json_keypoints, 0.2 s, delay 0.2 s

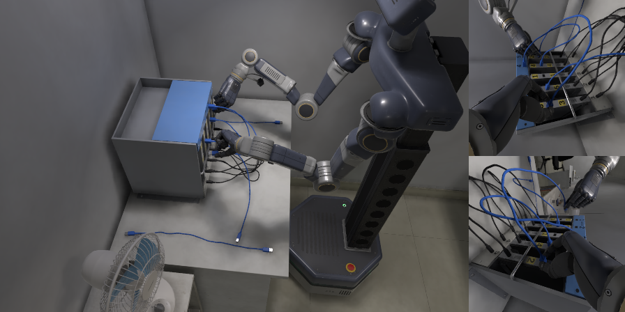R 599 -123 238, 69 7 -72, -9 100 0, 1, tips 18 37 125, 18 60 126, 6 45 63, -10 43 56, -22 42 51. L 558 129 256, 71 8 -70, -16 98 -5, 2, tips 14 -36 124, 15 -60 127, 7 -45 65, -10 -42 58, -21 -41 52. Base. Camera 391 948 1234, 8 -63 -77, -99 -11 -2
{"right": {"points": [515.8, -130.4, 324.3, 599.8, -132.8, 238.1, 598.0, -112.3, 238.1], "thumb": [17.6, 37.0, 124.6], "index": [17.9, 59.7, 126.0], "middle": [6.2, 45.3, 62.8], "ring": [-10.1, 43.0, 56.2], "little": [-22.2, 41.6, 51.0]}, "left": {"points": [472.1, 118.9, 339.4, 555.9, 139.3, 255.2, 559.4, 118.1, 256.4], "thumb": [14.0, -35.9, 124.4], "index": [15.3, -60.2, 126.6], "middle": [6.8, -44.8, 64.9], "ring": [-9.7, -41.8, 58.1], "little": [-21.3, -40.8, 52.2]}, "base": [0.0, 0.0, 0.000]}

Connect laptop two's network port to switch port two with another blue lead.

{"right": {"points": [525.4, -130.6, 322.8, 610.1, -133.3, 237.2, 608.4, -113.4, 237.2], "thumb": [17.5, 58.9, 115.6], "index": [19.6, 37.9, 117.1], "middle": [6.2, 45.4, 62.8], "ring": [-10.2, 43.2, 56.1], "little": [-21.6, 41.9, 51.7]}, "left": {"points": [474.1, 118.9, 338.6, 557.7, 138.5, 254.2, 561.0, 118.9, 255.3], "thumb": [14.8, -44.5, 121.7], "index": [16.5, -50.7, 123.6], "middle": [6.8, -44.8, 65.1], "ring": [-9.8, -41.8, 58.2], "little": [-21.5, -41.5, 51.5]}, "base": [0.1, 0.0, 0.000]}
